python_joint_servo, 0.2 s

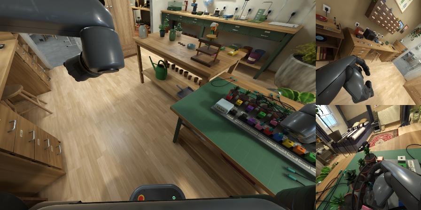R joints 89 122 -119 108 -139 63 6, 382 -678 75, 68 -45 -58, -68 -68 -26, 7, tips 15 29 107, 25 60 108, 6 45 63, -14 43 57. L joints 138 75 -112 123 -107 104 21, 508 241 345, 90 19 -40, 31 -91 27, 5, tips 17 -31 108, 25 -61 109, 6 -44 75, -13 -40 66. Torso joints 511. Base. Head -1 47. Camera 129 -2 525, 68 -2 -74, -3 -100 0
right.servo_j([1.561, 2.136, -2.074, 1.890, -2.427, 1.099, 0.096])
right.gripper.move(0.007)
right.move_thumb(0.015, 0.029, 0.107)
right.move_index(0.025, 0.060, 0.108)
right.move_middle(0.006, 0.045, 0.063)
right.move_ring(-0.014, 0.043, 0.057)
left.servo_j([2.411, 1.306, -1.959, 2.148, -1.865, 1.819, 0.361])
left.gripper.move(0.005)
left.move_thumb(0.017, -0.031, 0.108)
left.move_index(0.025, -0.061, 0.109)
left.move_middle(0.006, -0.044, 0.075)
left.move_ring(-0.013, -0.040, 0.066)
torso.move(0.511)
base.move(0.000, 0.000, 0.000)
head.move(-0.026, 0.828)

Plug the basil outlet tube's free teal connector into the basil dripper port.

right.servo_j([1.544, 2.133, -2.076, 1.925, -2.502, 1.122, 0.131])
right.move_thumb(0.016, 0.029, 0.107)
right.move_index(0.025, 0.059, 0.108)
right.move_middle(0.006, 0.045, 0.064)
left.gripper.move(0.004)
left.move_thumb(0.017, -0.032, 0.107)
left.move_index(0.026, -0.061, 0.109)
